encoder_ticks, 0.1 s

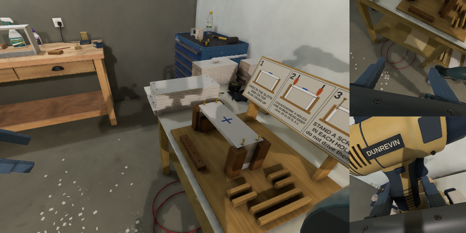R joints -38 65 86 92 42 -53 -125, 295 -814 420, 63 -76 -13, -65 -43 -62, 50. L joints 57 57 -38 114 -78 77 -25, 447 161 253, 20 -68 -71, -96 -27 -1, 80. Torso joints 388. Base. Head -22 36. Camera 112 -34 513, 76 -30 -58, -37 -93 0
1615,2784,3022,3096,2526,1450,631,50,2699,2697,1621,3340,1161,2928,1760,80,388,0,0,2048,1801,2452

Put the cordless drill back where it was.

1613,2785,3027,3101,2523,1446,626,40,2695,2701,1623,3341,1164,2926,1756,80,389,0,0,2048,1801,2453
